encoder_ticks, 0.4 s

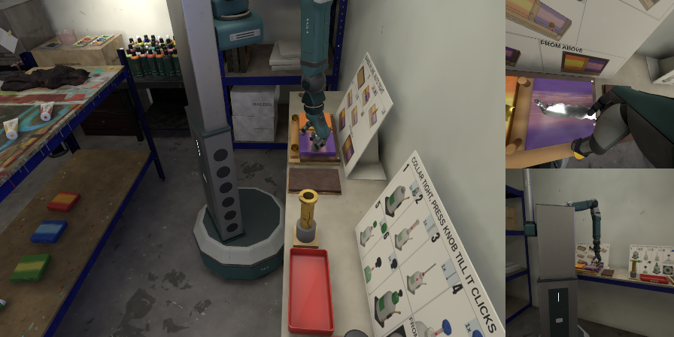R joints 72 65 113 -4 0, 185 -344 80, -15 49 -86, 26 -82 -51, 35, tips 15 11 125, 15 79 125, 6 44 74. Torso joints 898. Base. Camera -359 -1125 735, 29 72 -64, 91 -42 -6
2872,2789,3329,2005,2049,35,15,11,125,15,79,125,6,44,74,898,0,0,2048

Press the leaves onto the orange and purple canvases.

2866,2790,3314,2019,2047,40,15,11,125,15,88,125,6,44,74,898,0,0,2048
